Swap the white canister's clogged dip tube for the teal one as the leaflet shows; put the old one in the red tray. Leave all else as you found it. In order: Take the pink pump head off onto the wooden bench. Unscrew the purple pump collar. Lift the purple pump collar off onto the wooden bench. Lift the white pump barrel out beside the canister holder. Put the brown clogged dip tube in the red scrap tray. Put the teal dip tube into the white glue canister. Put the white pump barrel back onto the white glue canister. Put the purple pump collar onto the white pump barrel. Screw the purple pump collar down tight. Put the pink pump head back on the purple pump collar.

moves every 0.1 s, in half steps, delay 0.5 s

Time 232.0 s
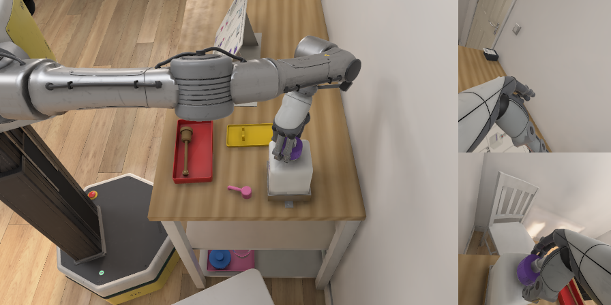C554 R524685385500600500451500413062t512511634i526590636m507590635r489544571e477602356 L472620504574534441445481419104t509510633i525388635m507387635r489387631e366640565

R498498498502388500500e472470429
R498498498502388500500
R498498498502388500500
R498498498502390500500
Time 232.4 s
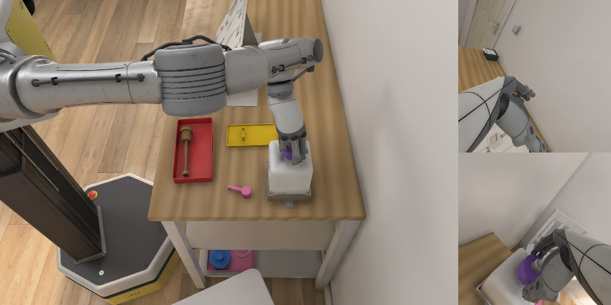C554 R524685385500600500531500405062t512511634i526590636m507590635r489544571e475591347 L472620504574534441445481419104t509510633i525388635m507387635r489387631e366640565

R496498498504390500500e465492435
R496498496504402500500t501503500i500497500m500497500e475484463
R500496498504426500500t501505500i500495500m500495500
R504494500506450500500m500495500
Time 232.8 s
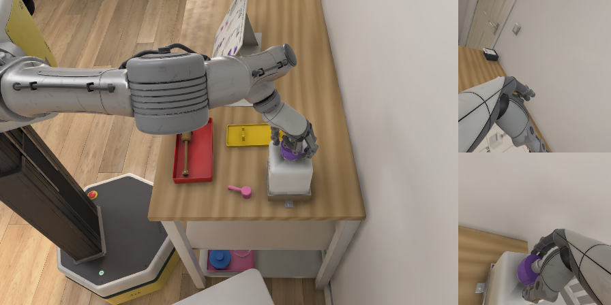C554 R524685385499600499591500458062t512511634i526590636m507590635r489544571e469583332 L472620504574534441444481419104t509510633i525388635m507387635r489387631e366640565

R504496498506474500500t501504500i500495500m500495500
R502498496t501504500i500495500m500495500
Rt501504500i500494500m500495500
Rt500501500i500499500m500499500
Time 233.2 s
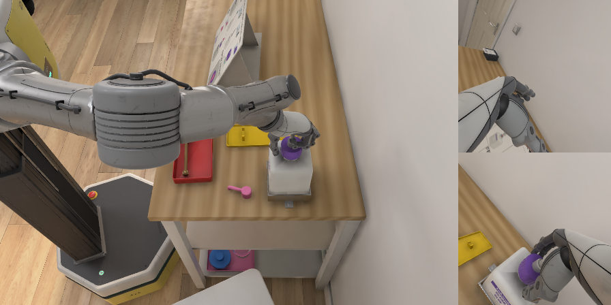C554 R523686385499600498594501534061t512512634i526589636m507590635r489544571e462581319 L472620503574534441445481419104t509510633i525388635m507387635r489387631e366640565

R496500500500508500500t501516498i499492499m500492498r500500499e504506504
R496500500500526500500t502530493i498485497m499485496r500500497e506498512
R496500500500544500500t503538489i498480496m499481494
R498500500498564500500t503536489i498480495r500500497
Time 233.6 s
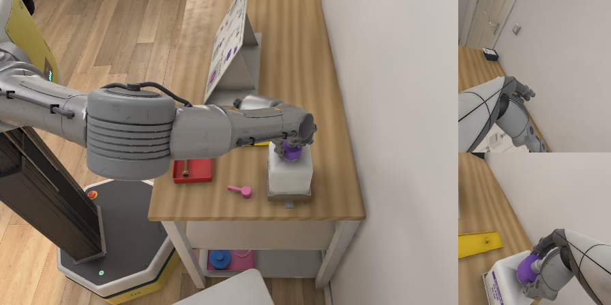C554 R524685385500600500583500556050t513517634i526583636m507584636r489544571e460582316 L472620504574534441445481419104t509510633i525388635m507387635r489387631e366640565

R498498500498586500500t503537488i497478494m500479493r500500497e527500547
R500498500498602500500t503537488r500500497
R500498500498608498500t503537488i497478495r500500497
R498498500498608498500t503538488r500501497e542514589
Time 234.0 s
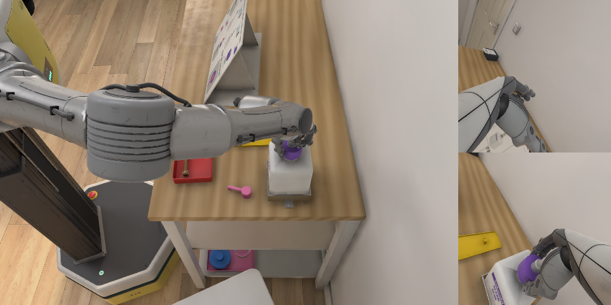C554 R523685385500600500587500549046t514520634i526582636m507583635r489544570e460582316 L472620504574534442445481419104t509510633i525388635m507387635r489387631e366640565

R498498500498610500500t503538488i497479495r500501497
R498498500498610500500t503538488r500501497
R498498500498610500500t504539488m499480494r500501498
R498498498498610500500t504538488
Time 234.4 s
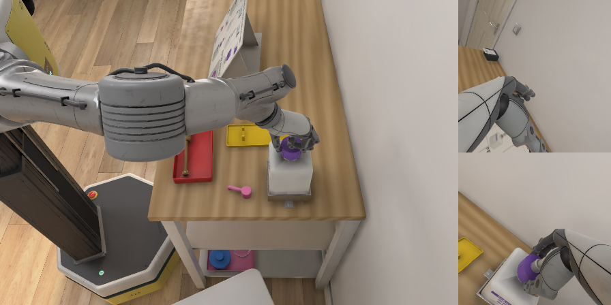C554 R524685385499600501600501494045t514520634i526581635m507582635r489544566e465582324 L472620504574534442445481419104t509510633i525388635m507387635r489387631e366640565

R498498498498610500500t504539488r500502499
R496498498498608502500t504539487
R496498500500608502500t504539487i497480495
R496498500500608500500t504539487
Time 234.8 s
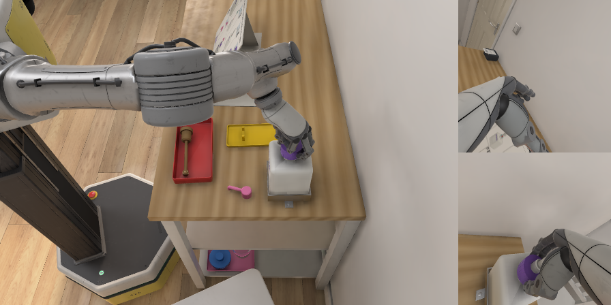C554 R524685385500600501567501426045t514520634i527581635m507582635r489545562e472585340 L472620504574534442445481419104t509510633i525388635m507387635r489387631e366640565

R496498500500608500500t503538487
R496498500500598500500t503538487
R496498498500582500500t503538488
R496498498500566500500t503538488
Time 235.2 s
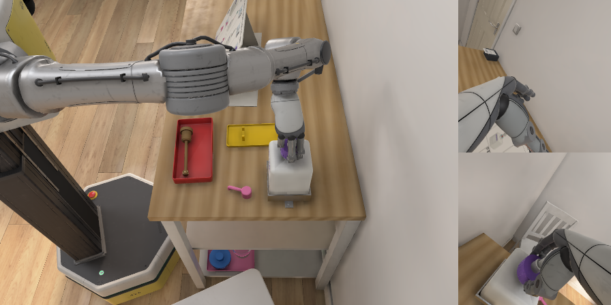C554 R524685385500600500495500400045t513520634i527581635m507581635r489547560e476595352 L472620504574534442445481419104t509510633i525388635m507387635r489387631e366640565

R498498498500556500500t503538488
R498498500500542500500t504539488
R496498498t504539487
Rt504539487
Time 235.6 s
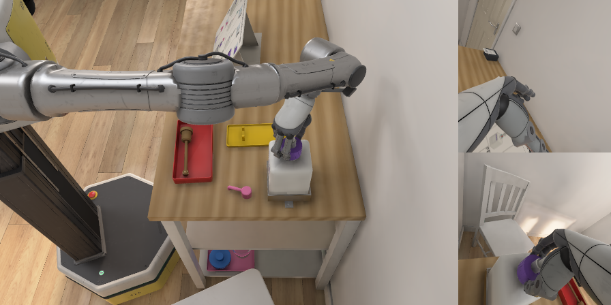C554 R524686385500600500427500432045t514520634i527581635m507582636r489547560e478607357 L472620504574534442445481419104t509510633i525388635m507387635r489387631e366640565

Rt504539487
Rt504539487
Rt502521496i497490498m499490497
R496496498t500501500i500499500m500499500
